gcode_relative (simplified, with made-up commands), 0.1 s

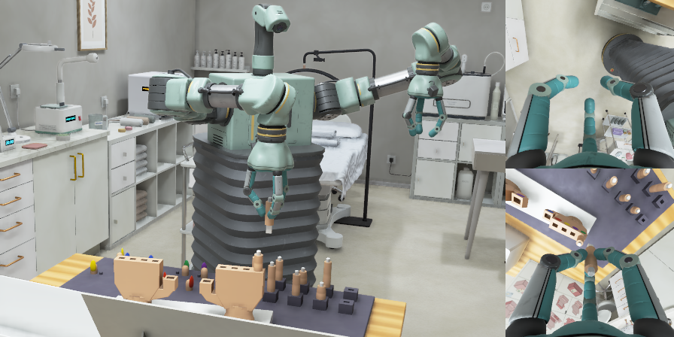R 596 -282 272, 0 1 -100, 61 79 1, 12, tips 0 -13 146, 13 8 146, -13 7 146. L 418 280 389, 0 0 -100, 0 -100 0, 39, tips 0 27 147, 24 -14 147, -24 -14 147. Base. Camera 1745 -935 653, -86 46 -22, 46 89 4

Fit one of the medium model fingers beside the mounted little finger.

T1 G91 G1 X-0.5 Y-6.7 Z-12.4 A0.0 B0.0 C0.0 S0.0
T2 G91 G1 X0.0 Y0.0 Z0.0 A0.0 B0.0 C0.0 S39.5
